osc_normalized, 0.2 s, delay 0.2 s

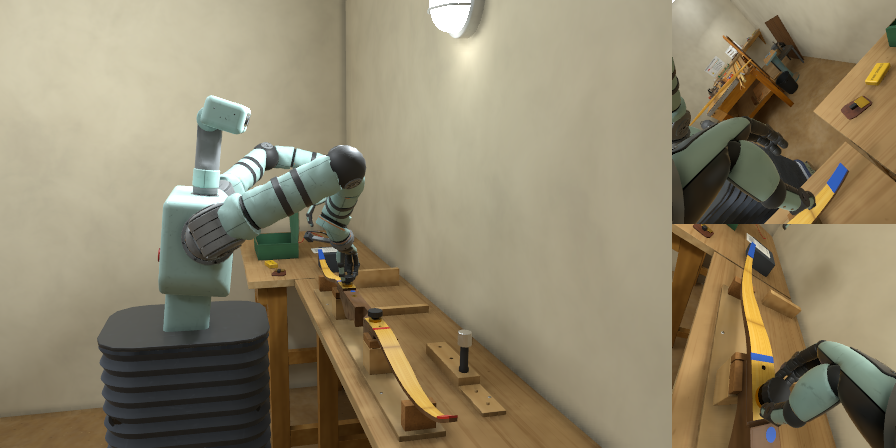R 410 57 139, 0 0 -100, 64 77 0, 30, tips 13 17 105, 18 59 106, 3 59 106. L 409 476 218, 1 0 -100, 100 -1 1, 58, tips 13 -4 105, 17 -74 105, 3 -75 106. Base. Camera 88 -1505 583, 18 97 -18, 98 -19 -1

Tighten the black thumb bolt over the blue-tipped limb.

[-0.004, -0.001, 0.002, -0.001, 0.001, -0.178, 0.71, 0.003, 0.033, -0.014, -0.003, -0.018, -0.004, 0.000, -0.010, -0.002, 0.000, 0.000, 0.000, 0.000, 0.000, 0.000, -0.45, 0.000, 0.000, 0.000, 0.000, 0.000, 0.000, 0.000, 0.000, 0.000, 0.000, 0.000, 0.000]
